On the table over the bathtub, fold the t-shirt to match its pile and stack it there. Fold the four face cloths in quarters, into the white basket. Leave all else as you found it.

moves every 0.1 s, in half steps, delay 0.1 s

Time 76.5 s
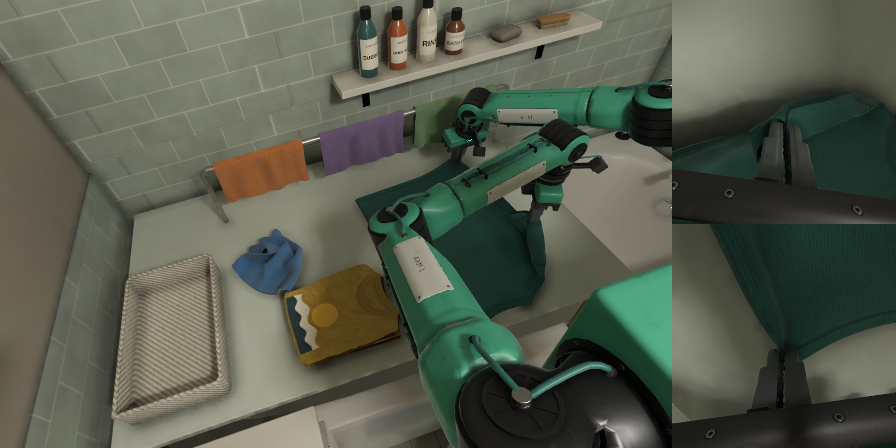C548 R565694476492597525405500470004e637615402 L595679404500600500473500404004e514635360

R490490493501502498500 L495468496501536498500
R488490492502502496500 L490472493501534498500
R485490493503502495500 L484474491500534500500
R484490492 L478474490500536500500
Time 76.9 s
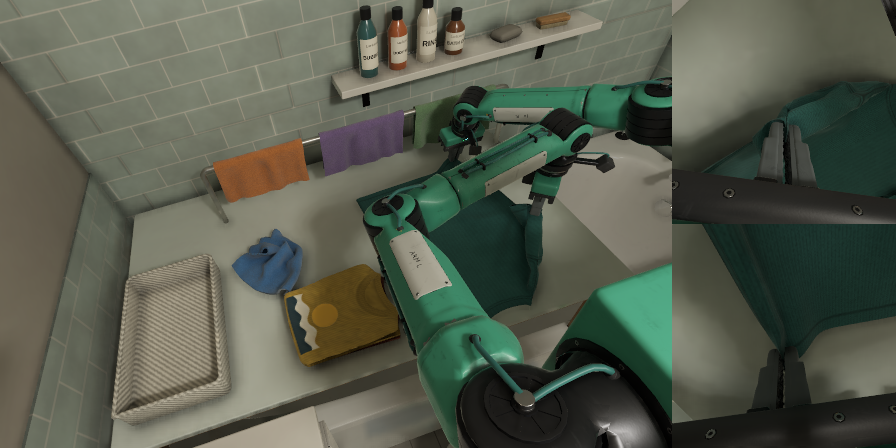C548 R562693475494596526404502471004e634614402 L594673403500600500449500414004e511631361

R484492491502502496500 L474476490500536500500
R484492491503502495500 L468480488500536500500
R482494492 L466482487500536500500
R484494492502502496500 L465484486500534500500e466486493
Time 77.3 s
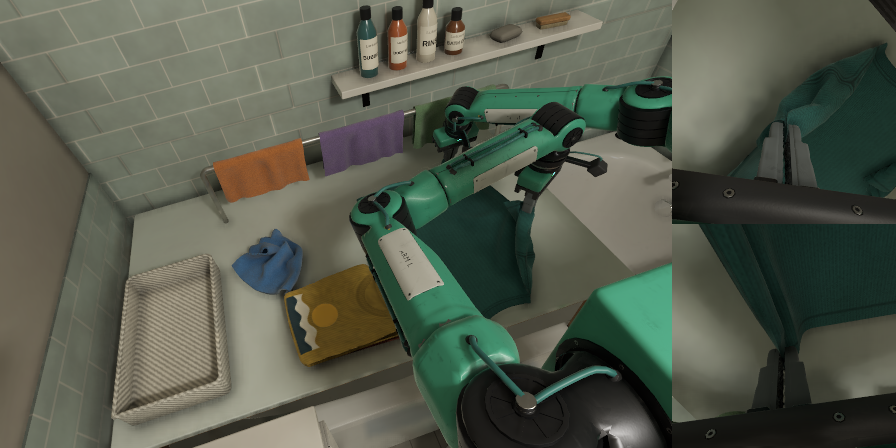C548 R559692474498596527404505472004e630613401 L587668401500600501427501431004e505628360

R484496491503502495500 L465490486500534500500e464484492
R484496491503502495500 L465496486500536500500
R484498492503502495500 L465500486500536500500
R484500492 L460504486500536500500
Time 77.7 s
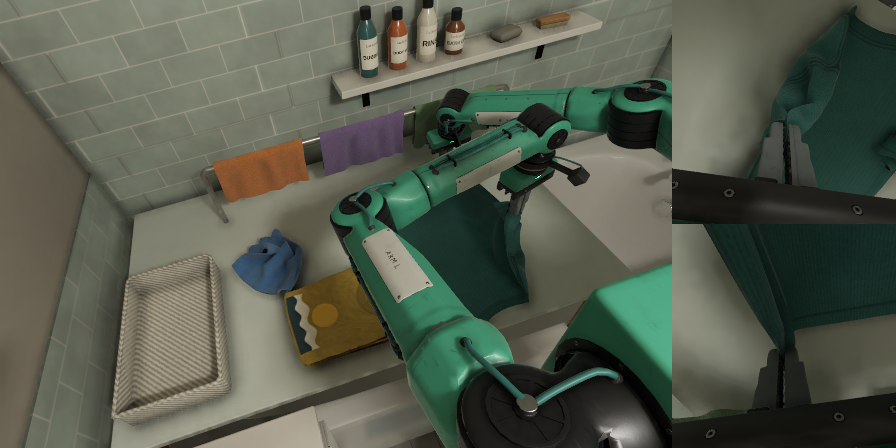C548 R555691473502596528404509473004e624613400 L579668399500600501412501453004e497626358

R484502491503500495500 L457510484500536500500
R484502491503500495500 L455514484498536499500
R484504491503502495500 L455518484499536502500
R485504493502502496500 L454522485500534500500
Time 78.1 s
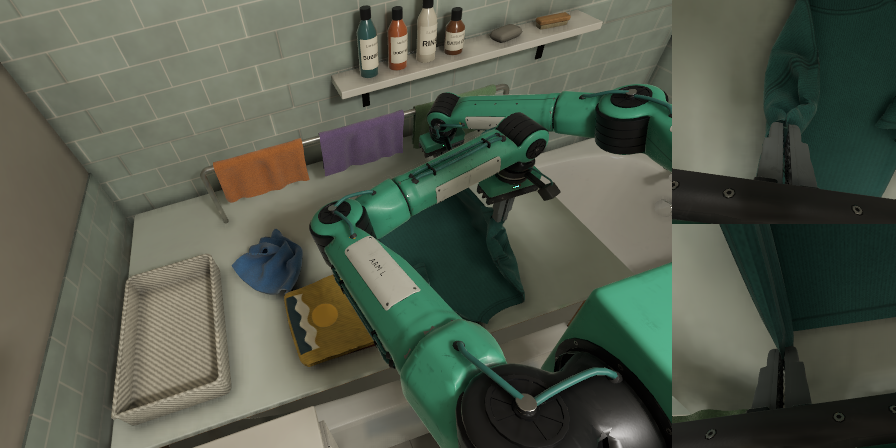C548 R551692472505596529404513474004e618614398 L570671396500600500402500478004e487626354

R488506492502502496500 L456524486500534500500
R488506492503502495500 L460526486500532500500
R488508492 L464530488500528500500
R488508492502500496500 L464536488500524500500
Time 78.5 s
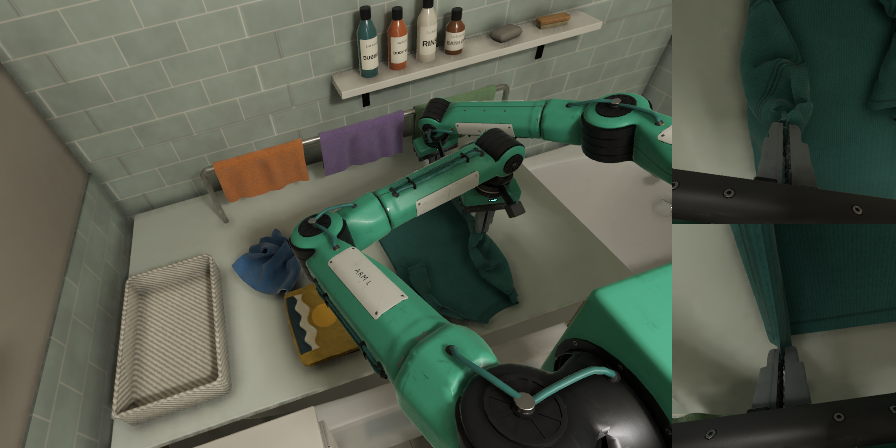C548 R548694471508595530404516475004e612616395 L560677394501600500400501502004e479628348

R492510494502500496500 L466542489500518500500
R493510492502500496500 L472546489500514500500e479514479
R493512492 L476548491500514500500e481514480
R494512493501502498500 L477550492502514501500e486516483
